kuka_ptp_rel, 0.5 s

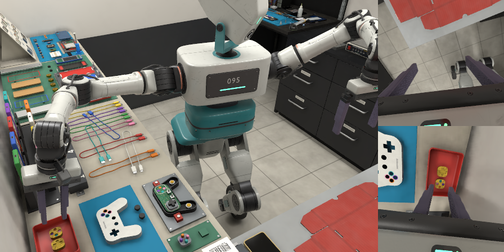R joints 126 74 -119 70 -94 95 -20, 445 -633 80, 5 -19 -98, 22 -96 19, 38. L joints -30 132 44 97 126 -92 33, 429 313 175, 0 0 -100, 0 -100 0, 128. Torso joints 208. Base. Camera 1082 -444 766, -78 23 -57, 28 96 0

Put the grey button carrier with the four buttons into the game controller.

R: PTP_REL {A1 -3.38, A2 -6.26, A3 3.20, A4 4.17, A5 5.66, A6 1.51, A7 10.60}
R: GRIP(42.3)
